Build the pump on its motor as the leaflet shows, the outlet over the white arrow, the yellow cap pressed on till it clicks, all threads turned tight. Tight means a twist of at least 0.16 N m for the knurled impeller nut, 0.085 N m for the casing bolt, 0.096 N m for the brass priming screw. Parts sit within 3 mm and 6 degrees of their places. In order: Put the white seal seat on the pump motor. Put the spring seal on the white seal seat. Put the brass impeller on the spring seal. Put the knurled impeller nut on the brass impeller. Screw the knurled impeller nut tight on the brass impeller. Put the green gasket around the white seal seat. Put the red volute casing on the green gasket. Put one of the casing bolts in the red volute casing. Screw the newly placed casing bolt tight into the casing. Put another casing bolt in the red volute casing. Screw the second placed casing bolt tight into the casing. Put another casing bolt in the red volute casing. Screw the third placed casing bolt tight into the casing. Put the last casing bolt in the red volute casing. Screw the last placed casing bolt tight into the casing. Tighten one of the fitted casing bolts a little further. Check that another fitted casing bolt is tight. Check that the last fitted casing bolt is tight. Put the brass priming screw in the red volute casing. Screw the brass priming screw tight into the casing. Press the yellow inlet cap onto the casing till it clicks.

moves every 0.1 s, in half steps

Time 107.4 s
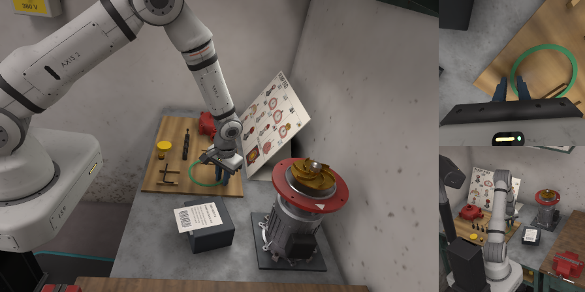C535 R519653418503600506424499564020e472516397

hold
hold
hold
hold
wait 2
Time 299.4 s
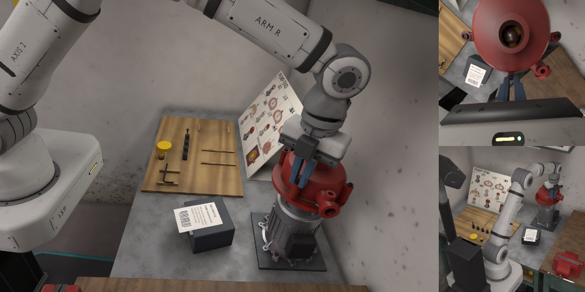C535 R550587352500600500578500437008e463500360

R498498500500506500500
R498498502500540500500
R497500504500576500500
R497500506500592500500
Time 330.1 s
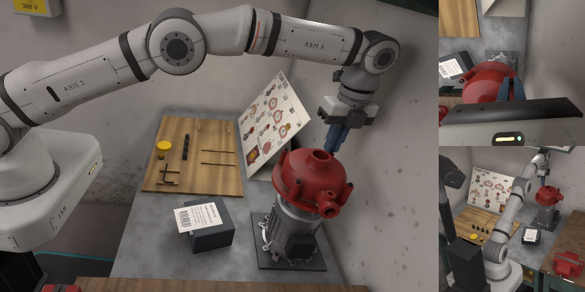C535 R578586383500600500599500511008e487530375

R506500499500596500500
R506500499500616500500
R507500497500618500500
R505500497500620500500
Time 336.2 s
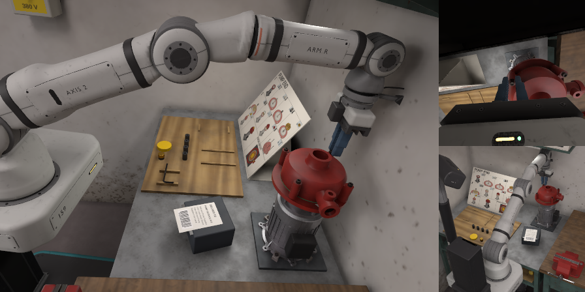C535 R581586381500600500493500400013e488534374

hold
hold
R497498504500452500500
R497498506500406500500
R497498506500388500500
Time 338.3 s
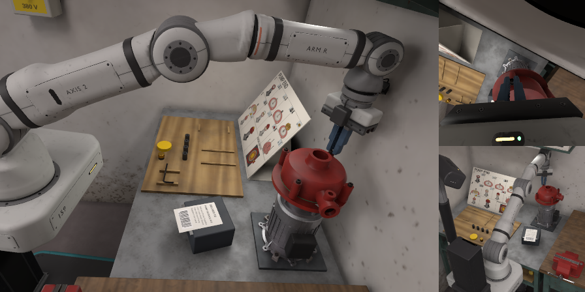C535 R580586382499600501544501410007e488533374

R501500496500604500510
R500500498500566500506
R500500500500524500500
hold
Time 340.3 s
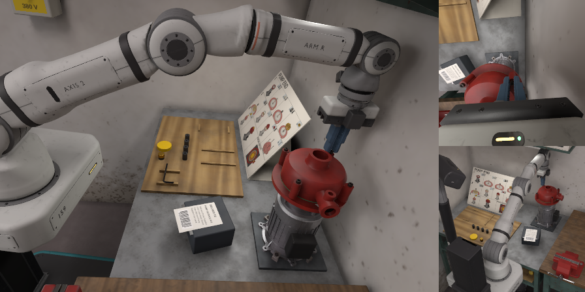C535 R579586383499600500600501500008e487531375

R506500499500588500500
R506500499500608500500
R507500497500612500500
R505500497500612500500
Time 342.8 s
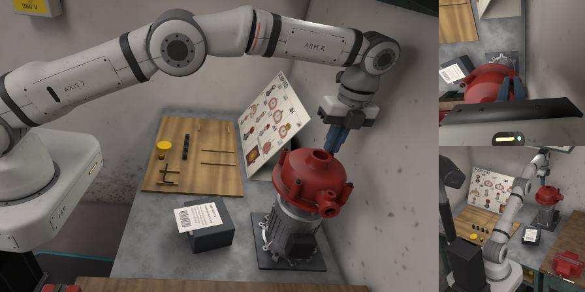C535 R579586383499600500600501504008e487531375

R502500500500508498500
R504500501500546498500
R504500499500586500500
R506500499500604500500
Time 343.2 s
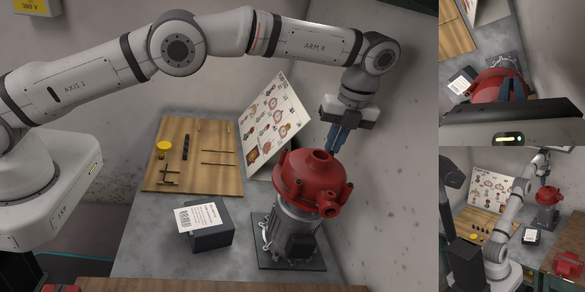C535 R579586383499600500596501471007e487531375

R505500497500606500500
R505500497500606500500
R505500497500608500500
R503500494500608500500
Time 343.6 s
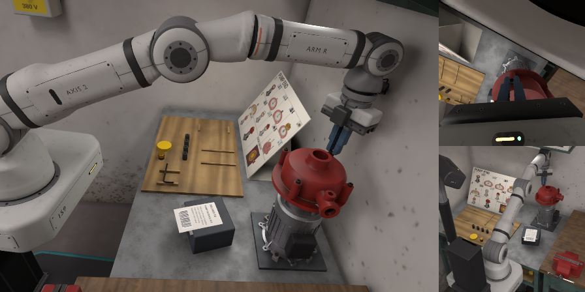C535 R580586382499600500545501411007e489534374

R501500494500600500510
R501500496500562500506
R500500500500522500500
R500500500
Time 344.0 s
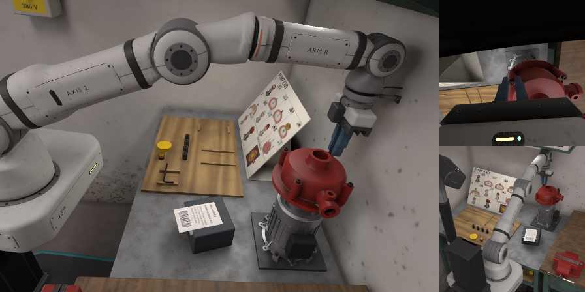C535 R580586382499600500499500400015e489534374

R500500500500492500500
R500498502500456500500
R499498504500416500500
R497500506500396498500
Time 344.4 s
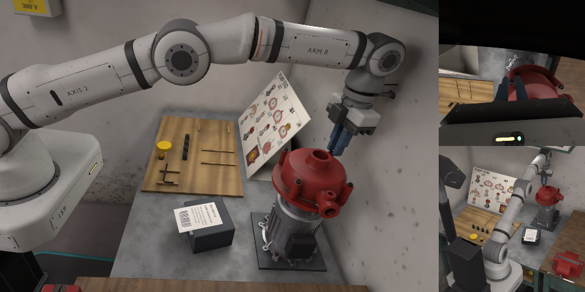C535 R580586382499600500531501405013e489534374

R497500506500394498500
R495498505500394500500
R495498503500394500500
R493498503500394500500
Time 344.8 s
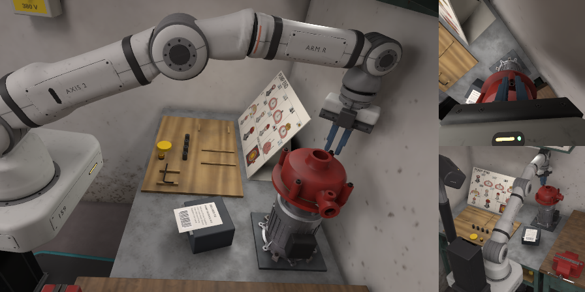C535 R580586383500600500590501456013e488532374

R494498501500400500486
R498500502500438500500
R500500500500478500500
hold
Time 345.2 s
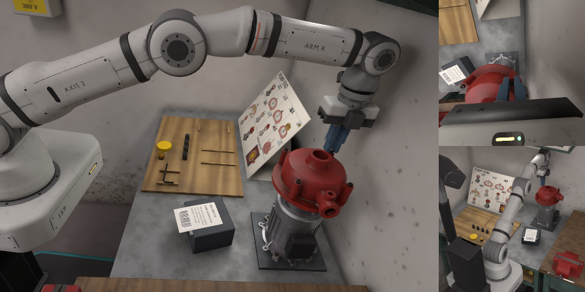C535 R579586383499600500600501502009e487531375

hold
hold
R502500500500508500500
R504500499500544500500
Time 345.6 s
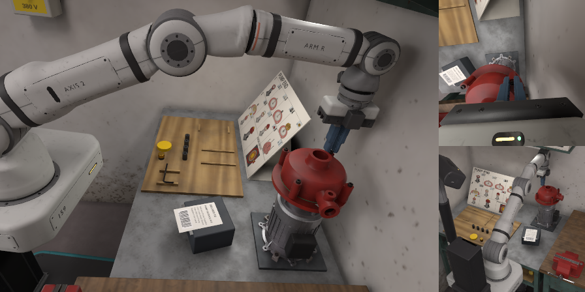C535 R579586383499600500600501496008e487531375

R506500499500584500500
R507500497498604500500
R505500497498608500500
R505500495500608500500
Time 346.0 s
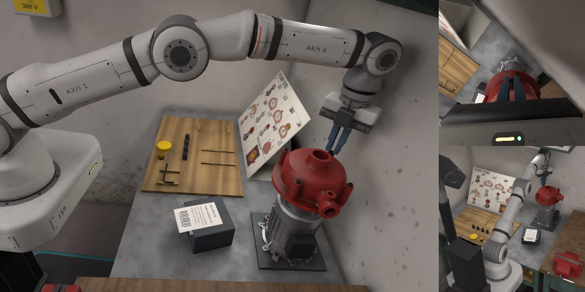C535 R580586383499600500570501428008e488533375

R503500494500606498500
R503500494500604498500
R501500496500598500510
R500500498500562500505
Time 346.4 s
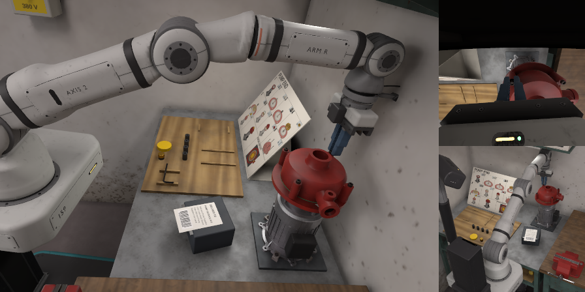C535 R580586382500600500504500400010e488534374

hold
hold
hold
hold
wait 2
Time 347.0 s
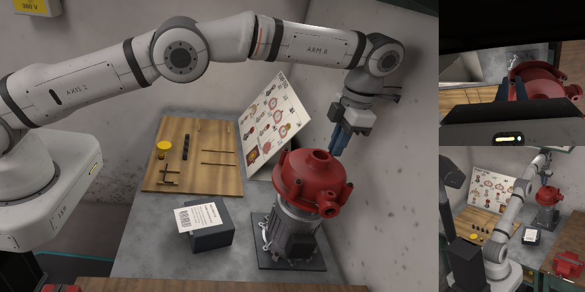C535 R580586382500600500501500400013e488533374

R498500502500458500500
R497500504500414500500
R497498504500396500500
R497498504500396500500
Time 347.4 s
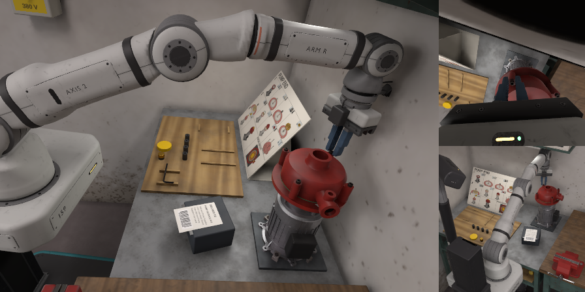C535 R580586382500600500550501413013e488533374

R497498506500396500500
R495498505500396500500
R493500503500396500500
R494500501500402500487
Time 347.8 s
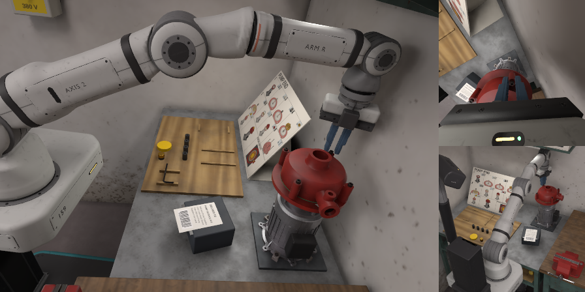C535 R579586383500600501596501474013e487531374

R498500500500440500500
R500500500500478500500
hold
R502500500500508500500
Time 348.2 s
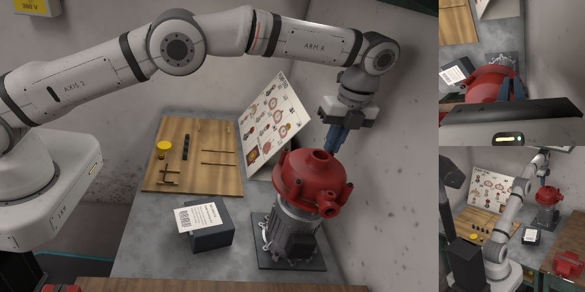C535 R579586383499600501600501501008e487531374

R502500498500544500500
R504500499500584500500
R507500497500602500500
R505500497498602500500
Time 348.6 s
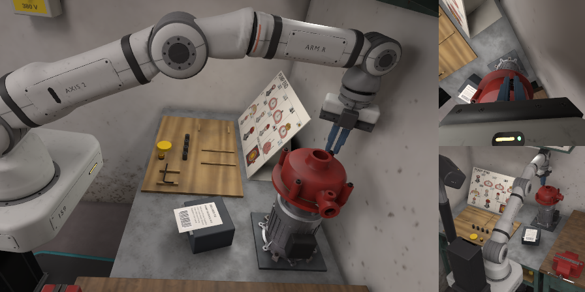C535 R579586383499600501587501451007e488532374

R505500497498602500500
R503500494500604500500
R503500494500604500500
R501500494500596500510
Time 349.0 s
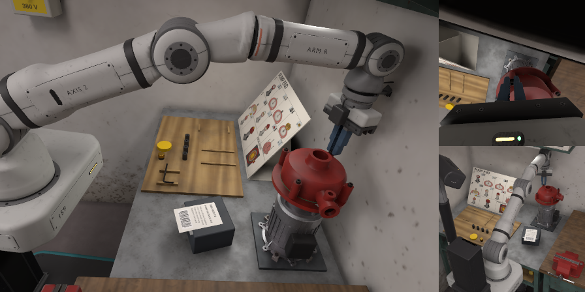C535 R580586382499600500528500404007e489534374

R501500496500558500506
R500500500500520500500
hold
R500500500500494500500
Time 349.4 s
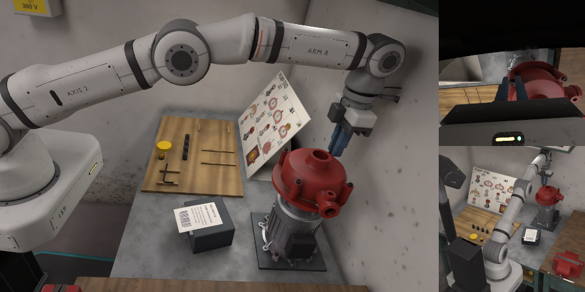C535 R580586382499600500502500400013e489535374

R500498502500458500500
R497500504500418500500
R497500506500400498500
R497498506500398498500
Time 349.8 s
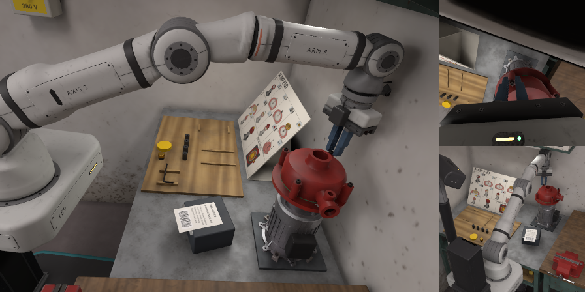C535 R580587382500600500550500414013e488533374

R495498505500398500500
R495498503500398500500
R496498501500398500500
R494500501500406500486
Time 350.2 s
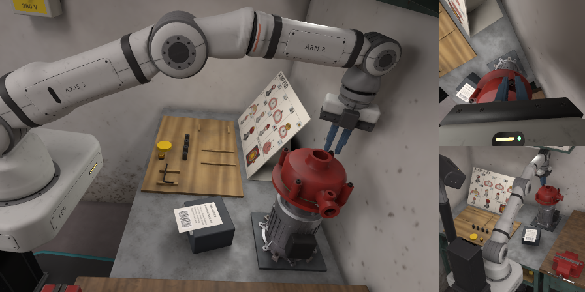C535 R579586383500600500596500473013e487531374

R496500501500442500500
R498498502500480500500
R500500500
R502500500500506500500
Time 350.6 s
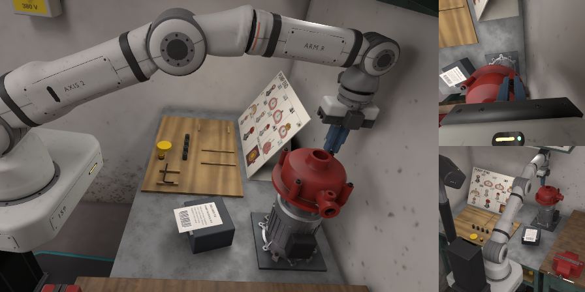C535 R579586383499600500600501499009e487530375

R504500499500542500500
R506500499500580500500
R507500497500598500500
R505500497498602500500
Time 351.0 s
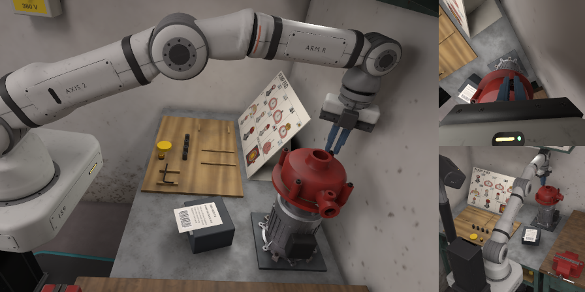C535 R579586383499600501588501452009e488533374

R505500497498602500500
R503500496500602498500
R503500496500602498500
R501500496500594500510
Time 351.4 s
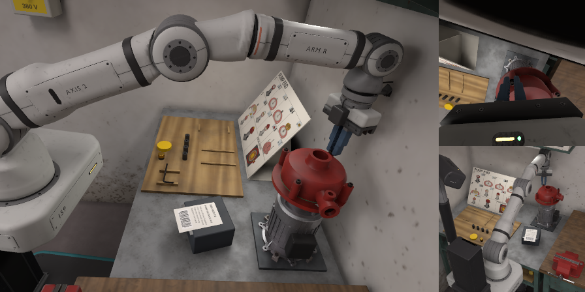C535 R580586382500600500529500404008e488533374

R500500498500558500505
R500500500500520500500
hold
hold
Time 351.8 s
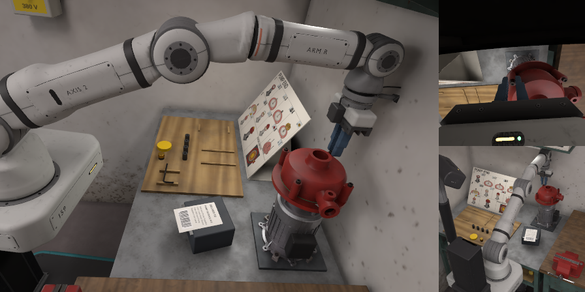C535 R580587382500600500504500400013e489534374

hold
hold
hold
R500498502500458500500
R497498504500416500500
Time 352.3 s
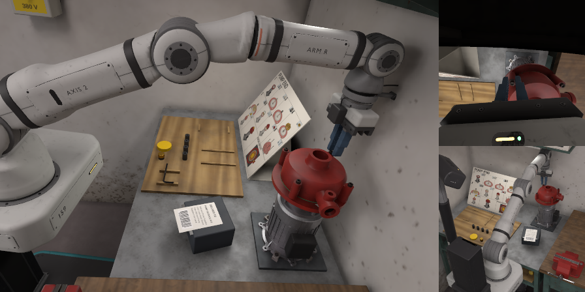C535 R580586382500600500525500403013e489534374

R497500504500400500500
R497500504500398500500
R497498506500398500500
R495498505500398500500
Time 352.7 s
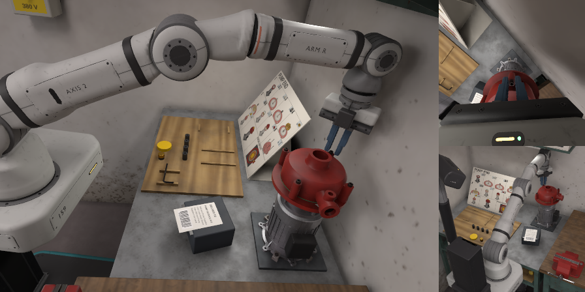C535 R580587383500600500585501448013e488533374

R493498503500398500500
R494498501500404500486
R498500500500440500500
R500500500
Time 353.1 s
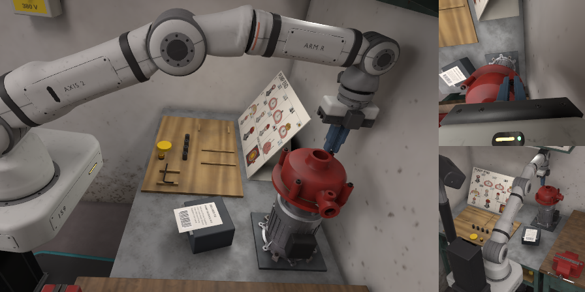C535 R579586383499600500600501501008e487531375

R502500498500498500500
R502500498500508500500
R504500499500544500500
R506500499500582500500
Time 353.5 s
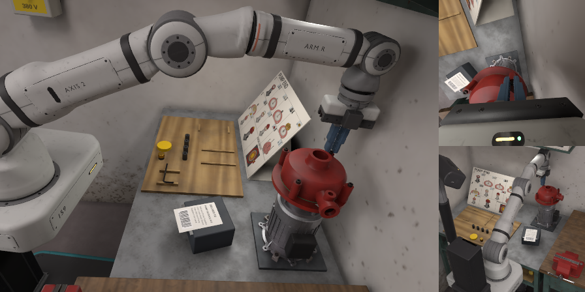C535 R579586383499600500598501479007e487531375

R507500497500600500500
R505500497500604500500
R505500495498604500500
R503500494498602500500
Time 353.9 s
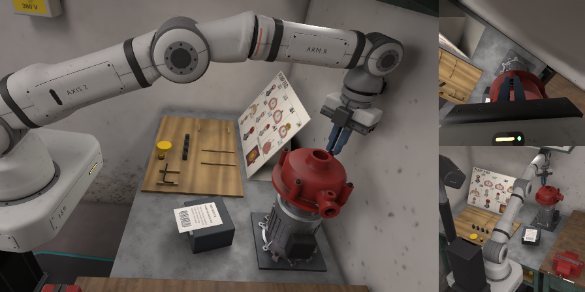C535 R580586383499600500556501417007e488534374

R503500494500602500500
R501500494500596498510
R500500498500560498506
R500500500500520500500
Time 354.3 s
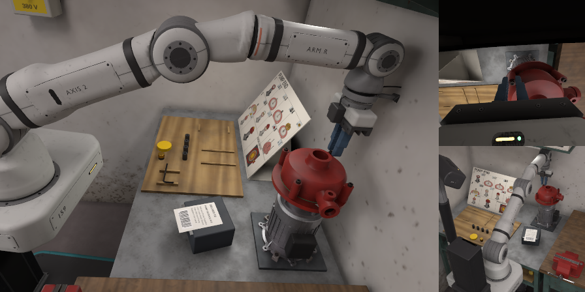C535 R580586382500600500504500400013e488533374

hold
R500500500500492500500
R498500502500458500500
R497500504500422500500
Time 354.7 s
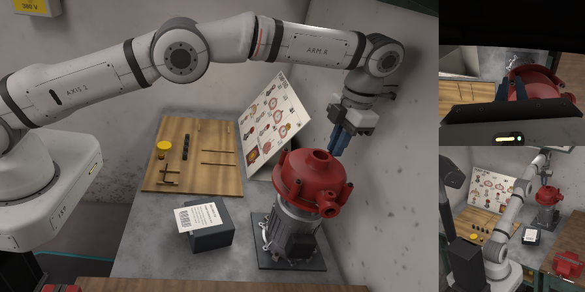C535 R580587382500600500525500403013e489534374

R497500506500404500500
R497498506500400500500
R497498504500400500500
R497498504500400500500
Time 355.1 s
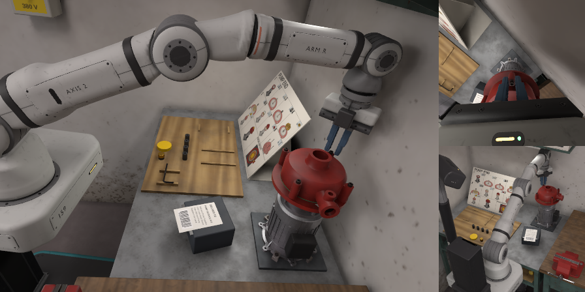C535 R580587383499600500584501446013e488533374

R495498503500400500500
R494498501500408500486
R496500499500442500500
hold
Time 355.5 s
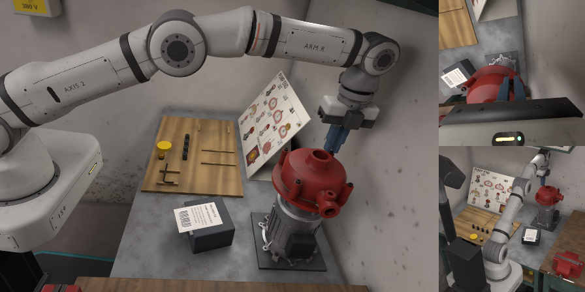C535 R579586383499600500600501497008e487531375

hold
R502500500500508500500
R504500499500542500500
R506500499500578500500
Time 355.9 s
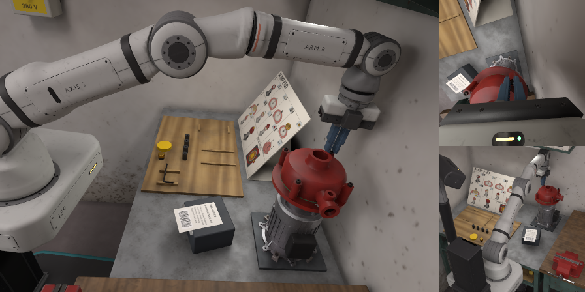C535 R579586383499600500597501477007e487532375

R507500497500596498500
R507500497500600498500
R505500497500602500500
R505500497500600500500
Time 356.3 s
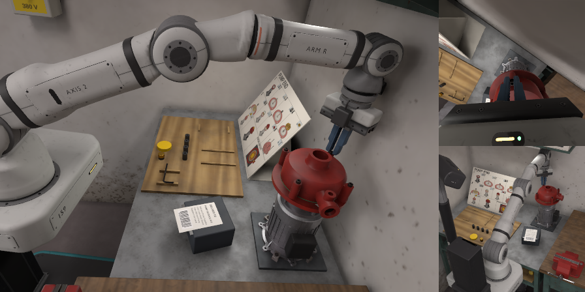C535 R580586382499600501556501417007e488533374

R503500494500598500500
R503500496500592500510
R500500498500558500506
hold
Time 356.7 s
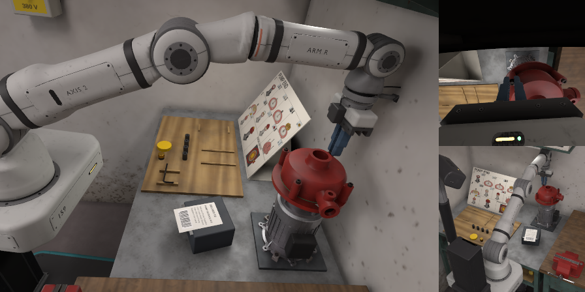C535 R580586382499600501506501400013e489534374

R500500500
R500500500500500500500
hold
R500500500
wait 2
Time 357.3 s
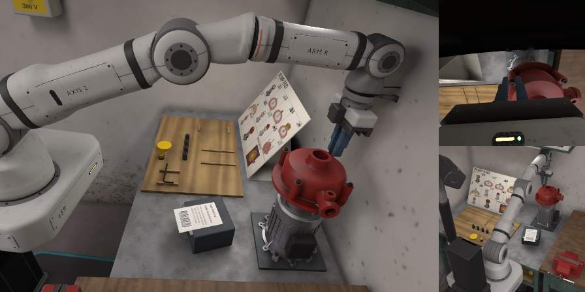C535 R581587382499600501506501400013e489534374

R498500502500450500500
R497500504500400500500
R497498506500382500500
R495498505500382500500
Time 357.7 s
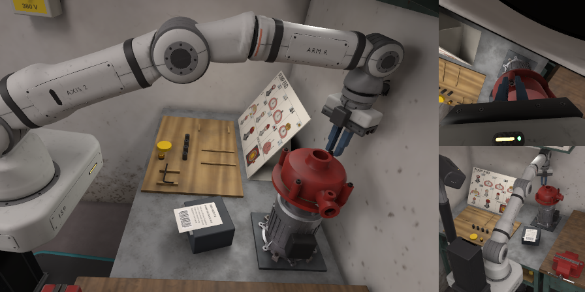C535 R580587382499600501560501420013e488534374

R493498503500382500500
R494498501500390500486
R498498502500430498500
hold
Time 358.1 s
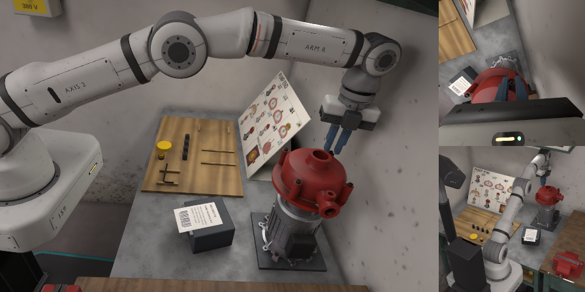C535 R579587383499600500598501481011e487531374

R500500500
R502500500500508500500
R504500499500546500500
R504500499500590500500
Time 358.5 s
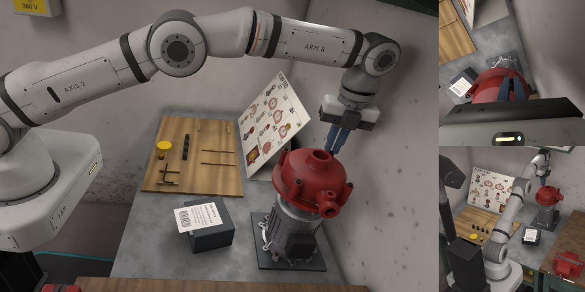C535 R579587383499600500595501469008e487531374

R505500497500610500500
R505500497500612500500
R503500496500612500500
R503500496500604500510
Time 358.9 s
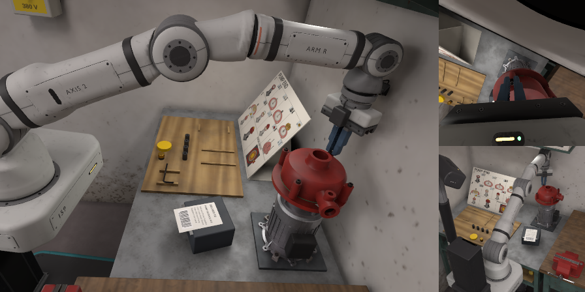C535 R580587382499600500541501409008e488533374

R500500498500564500506
R500500500500522500500
R500500500500504500500
R500500500500492500500
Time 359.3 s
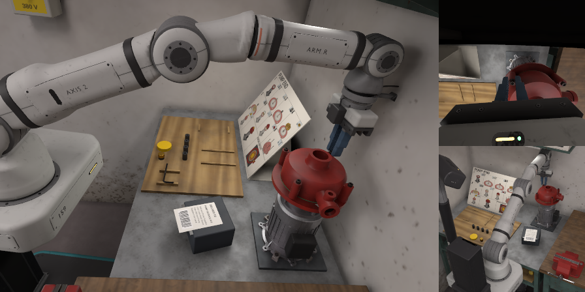C535 R580587382499600500513500401014e488533374

R500500502500450500500
R497500504500406500500
R497500504500386500500
R495498503500382500500
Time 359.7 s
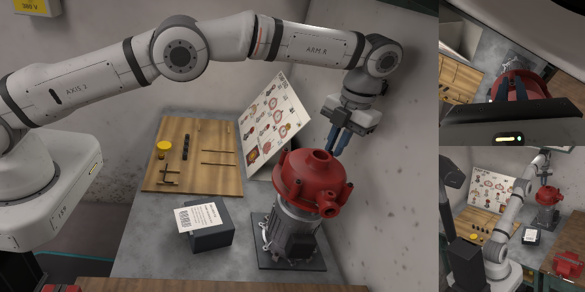C535 R580587382499600500566501425014e488533374

R495498503500380500500
R495498503500388500486
R496498501500432500500
R498500502500476500500
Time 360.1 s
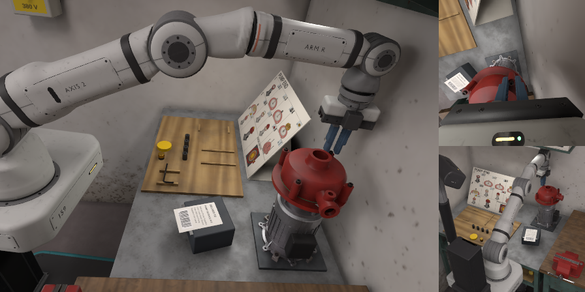C535 R579587383499600500599501489012e487531374

R500500500
hold
hold
R502500500500508500500
